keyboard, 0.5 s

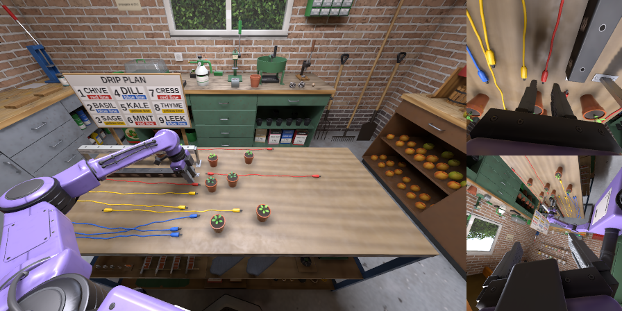R 422 45 73, -65 51 56, -37 44 -82, 94. L -188 543 458, 26 97 -2, 8 0 100, 30. Base. Head 15 42. Camera 606, 0 67 74, 100 0 0

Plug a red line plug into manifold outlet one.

L> d1 f42
